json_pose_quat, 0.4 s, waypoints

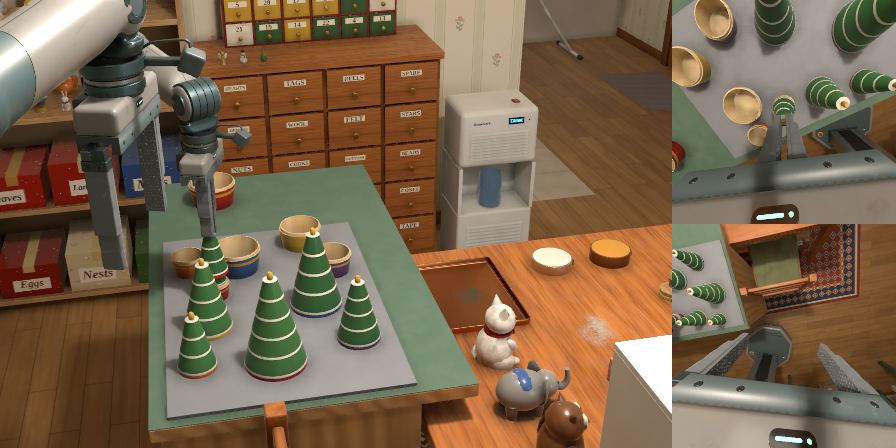R 511 -111 479, 0 0 -100, 0 -100 0, 128. L 404 474 160, -1 0 -100, 0 -100 0, 9. Base. Camera 874 -953 947, -14 87 -47, 99 14 -3
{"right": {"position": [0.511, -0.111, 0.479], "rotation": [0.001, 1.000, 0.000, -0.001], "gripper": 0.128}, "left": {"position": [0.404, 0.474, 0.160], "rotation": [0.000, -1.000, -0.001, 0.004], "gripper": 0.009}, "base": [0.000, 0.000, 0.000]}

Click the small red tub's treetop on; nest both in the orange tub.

{"right": {"position": [0.510, -0.111, 0.479], "rotation": [0.000, 1.000, 0.000, -0.001]}, "left": {"position": [0.404, 0.474, 0.123], "rotation": [0.000, -1.000, 0.000, 0.001], "gripper": 0.000}}
